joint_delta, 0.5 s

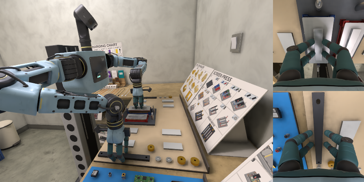R joints 89 91 -116 131 72 -70 -47, 317 -337 23, 0 0 -100, 0 100 0, 28, tips 19 -22 131, 19 22 131, -19 22 131, -19 -22 131. L joints 79 30 -96 121 -105 85 2, 333 46 63, 0 0 -100, 0 -100 0, 17, tips 19 16 131, 19 -17 131, -19 -17 131, -19 17 131. Torso joints 661. Base. Camera 494 -720 410, -21 93 -29, 98 19 -9

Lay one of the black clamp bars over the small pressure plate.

R499496500496501502501489t500507500i500494500m500494500r500505500 L495499493494492493486485t500491497i500514495m500512495r500488495
